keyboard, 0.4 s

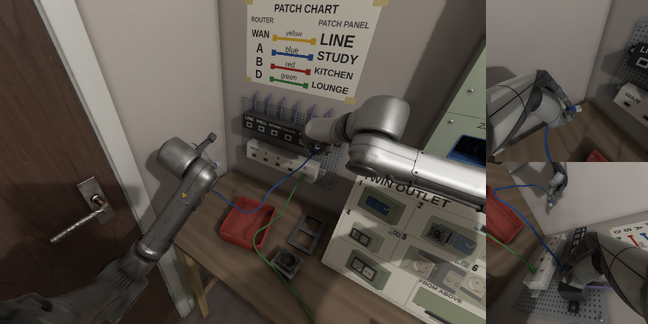R 207 347 518, 25 82 52, -83 -9 55, 1, tips 16 38 134, 18 61 135, 7 48 67, -11 47 60. L -107 440 572, 47 80 38, 61 2 -80, 2, tips 16 -37 134, 18 -62 135, 7 -49 68, -11 -46 60. Base. Head 19 37. Camera 1430, 0 60 80, 100 0 0

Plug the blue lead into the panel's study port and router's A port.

R> x1 thumb -2 -18 11 index -4 17 12 L> x2
